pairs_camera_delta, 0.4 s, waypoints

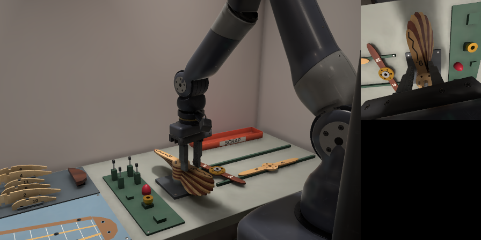R 28 119 926, 1 95 30, -76 20 -61, 35. Base. Camera 476, 0 -95 -30

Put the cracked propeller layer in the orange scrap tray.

position x=+0 y=+0 z=+0 rotation rx=+0.0 ry=-0.5 rz=-0.2 grip=-18 | base forward=+0 left=+0 turn_left=+0.0
